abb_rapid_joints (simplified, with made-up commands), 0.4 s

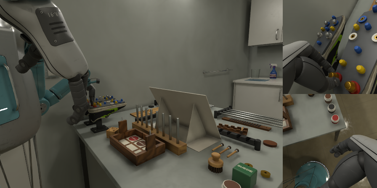R joints 84 18 -69 84 -84 95 -114, 413 -6 378, -72 23 -65, 69 19 -70, 96, tips 15 -12 123, 21 106 124, 4 106 125. L joints -20 2 84 126 0 -96 39, -30 616 188, 0 0 -100, 45 -89 0, 4, tips 15 -34 125, 16 -60 125, 6 -45 62. Torso joints 433. Base. Camera 655 -191 416, -38 91 -18, 92 38 -4
T_ROB_R: MoveAbsJ [84.1,18.2,-69.3,83.6,-84.3,95.1,-114.0], v10, fine, tool0;
T_ROB_R: g_MoveTo 96.0;
T_ROB_R: Set_thumb [15.0,-12.1,123.1];
T_ROB_R: Set_index [21.2,105.7,124.2];
T_ROB_R: Set_middle [4.0,106.3,125.3];
T_ROB_L: MoveAbsJ [-19.8,2.3,84.4,125.8,0.4,-95.6,39.4], v10, fine, tool0;
T_ROB_L: g_MoveTo 3.5;
T_ROB_L: Set_thumb [14.9,-34.2,124.5];
T_ROB_L: Set_index [15.5,-60.2,125.3];
T_ROB_L: Set_middle [6.4,-45.2,62.5];
Set_torso [433.1];
Set_base [0.0,0.0,0.0];

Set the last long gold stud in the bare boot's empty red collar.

T_ROB_R: MoveAbsJ [84.1,18.1,-69.3,83.4,-84.3,95.1,-114.1], v10, fine, tool0;
T_ROB_R: Set_thumb [15.0,-12.0,123.1];
T_ROB_R: Set_index [21.2,105.6,124.3];
T_ROB_L: MoveAbsJ [-38.7,-0.2,88.3,118.8,46.1,-73.1,-1.9], v200, fine, tool0;
T_ROB_L: g_MoveTo 0.0;
T_ROB_L: Set_thumb [16.4,-48.0,119.9];
T_ROB_L: Set_index [17.9,-47.2,120.7];
T_ROB_L: Set_middle [6.4,-45.2,62.4];
Set_base [0.0,0.1,0.0];
